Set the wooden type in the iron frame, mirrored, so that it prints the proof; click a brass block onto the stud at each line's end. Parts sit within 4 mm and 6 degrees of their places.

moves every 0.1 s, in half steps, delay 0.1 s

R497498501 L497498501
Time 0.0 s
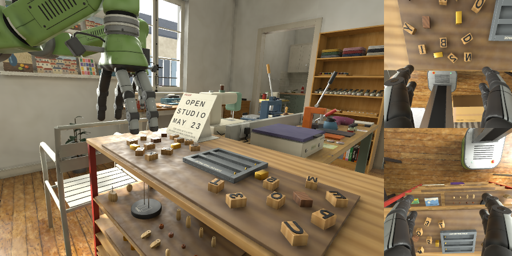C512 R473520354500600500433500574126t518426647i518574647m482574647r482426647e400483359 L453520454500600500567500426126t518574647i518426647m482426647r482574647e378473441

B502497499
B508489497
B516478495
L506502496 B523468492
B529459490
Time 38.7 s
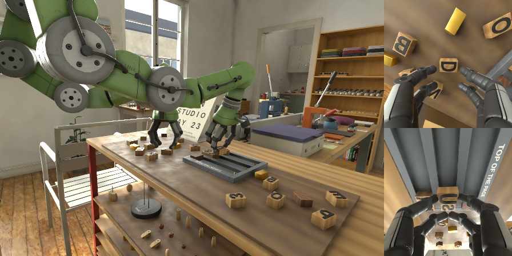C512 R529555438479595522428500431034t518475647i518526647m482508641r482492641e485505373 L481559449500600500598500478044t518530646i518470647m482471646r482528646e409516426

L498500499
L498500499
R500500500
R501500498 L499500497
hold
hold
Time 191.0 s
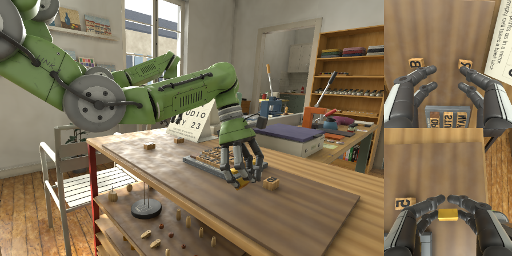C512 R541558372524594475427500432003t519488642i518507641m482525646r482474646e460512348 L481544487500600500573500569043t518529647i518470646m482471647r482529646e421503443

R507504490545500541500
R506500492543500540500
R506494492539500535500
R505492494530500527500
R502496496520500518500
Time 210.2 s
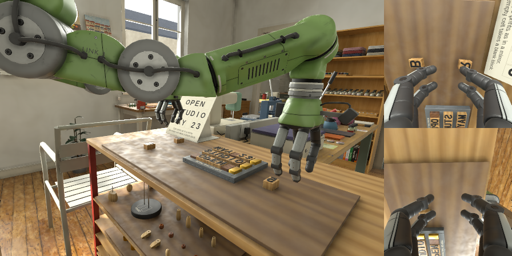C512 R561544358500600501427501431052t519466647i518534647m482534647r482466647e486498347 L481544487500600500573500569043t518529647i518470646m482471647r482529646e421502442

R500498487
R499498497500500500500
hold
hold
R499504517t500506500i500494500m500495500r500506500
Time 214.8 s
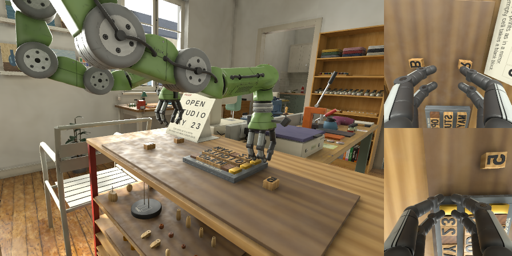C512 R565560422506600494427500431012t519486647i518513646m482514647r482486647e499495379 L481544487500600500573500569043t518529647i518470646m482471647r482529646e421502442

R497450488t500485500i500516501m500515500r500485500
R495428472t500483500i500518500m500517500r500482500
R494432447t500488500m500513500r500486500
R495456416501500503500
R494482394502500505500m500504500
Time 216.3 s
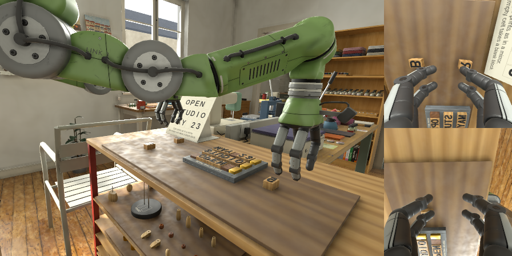C512 R562544359501600501427501431056t519464647i518536647m482536647r482464647e487498347 L481544487500600500573500569043t518529647i518470646m482471647r482529646e421502442

R496498485
Re502490501 Le502502501
hold
hold
hold
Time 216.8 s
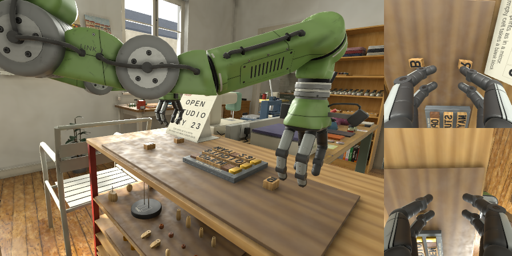C512 R562544355500600500427500431056t519464647i518536647m482536647r482464647e486497345 L481544487500600500573500569043t518529647i518470646m482471647r482529646e421502442

hold
hold
hold
hold
hold
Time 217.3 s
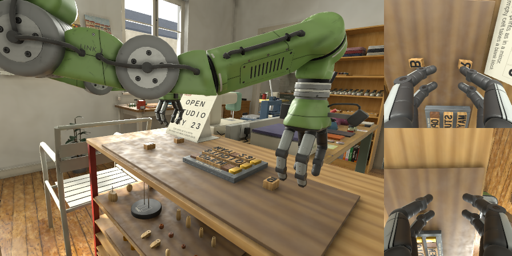C512 R562544355500600500427500431056t519464647i518536647m482536647r482464647e486497345 L481544487500600500573500569043t518529647i518470646m482471647r482529646e421502442

hold
hold
hold
hold
hold
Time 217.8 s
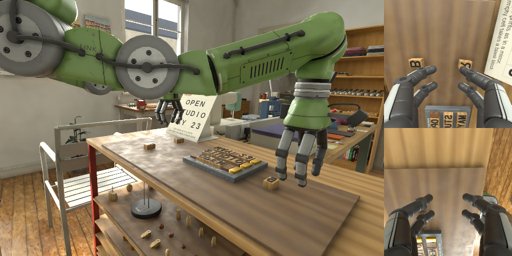C512 R562544355500600500427500431056t519464647i518536647m482536647r482464647e486497345 L481544487500600500573500569043t518529647i518470646m482471647r482529646e421502442

done
